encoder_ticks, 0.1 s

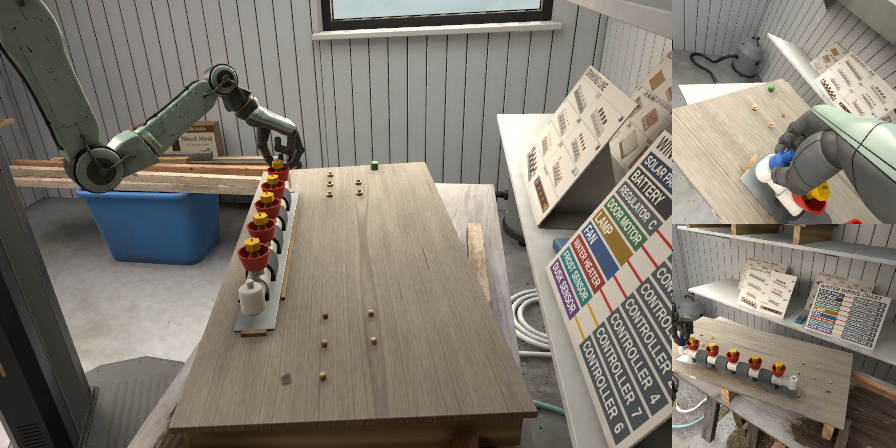R joints -26 2 115 -15 -83 22, 536 187 822, 0 0 -100, 100 2 0, 19, tips 20 37 148, 31 75 150, 9 75 149, -14 51 68. Torso joints 620. Base. Camera 396 -1098 1264, 19 88 -44, 97 -24 -7
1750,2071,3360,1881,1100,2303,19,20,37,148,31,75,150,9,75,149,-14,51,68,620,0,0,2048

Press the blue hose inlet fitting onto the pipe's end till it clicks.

1751,2069,3353,1880,1107,2305,4,24,69,135,28,57,144,8,59,142,-14,51,67,619,0,0,2048
